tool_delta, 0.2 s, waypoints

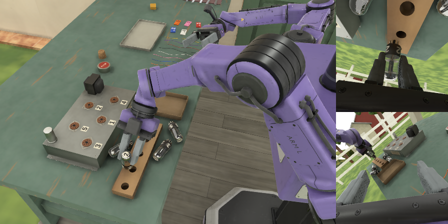R 101 573 919, -71 7 -70, -62 41 67, 94. L -109 611 423, -32 78 -53, 92 11 -38, 27. Camera 697, 0 72 69, 100 0 0

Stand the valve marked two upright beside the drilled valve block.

R500500500 L509505497500490517490
